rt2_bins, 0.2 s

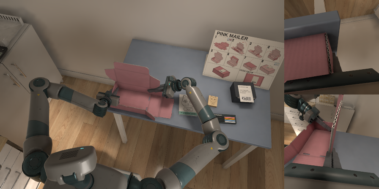R 677 -104 52, 0 83 -55, 100 0 1, 2. L 647 115 27, 83 1 -55, 1 100 3, 10. Base. Camera -22 -260 1207, 49 15 -86, 24 -97 -3

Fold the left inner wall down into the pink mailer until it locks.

0 128 128 130 128 128 128 210 129 127 133 128 128 128 255 128 128 128
